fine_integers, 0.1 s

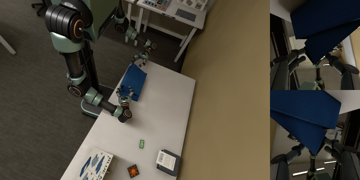R 297 -124 933, -31 92 -23, -89 -37 -28, 52, tips 0 -36 145, 12 33 147, -12 33 146. L 304 127 933, -36 -90 -24, 87 -42 28, 52, tips 0 37 146, 12 -33 147, -12 -33 147. Base. Camera 402 -589 1753, -3 51 -86, 95 29 14
29728,-12364,93287,-17353,9006,11112,5207,0,-3618,14542,1151,3288,14666,-1152,3311,14624,30380,12699,93290,17766,8602,-11472,5221,0,3655,14559,1152,-3286,14669,-1152,-3268,14664,0,0,0

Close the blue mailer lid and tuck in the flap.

29245,-12283,93515,-16946,9865,11395,6109,0,-4118,14542,1151,3733,14668,-1151,3611,14624,29891,12660,93516,17347,9606,-11727,5953,0,3955,14559,1151,-3586,14669,-1152,-3745,14668,-3,-15,0
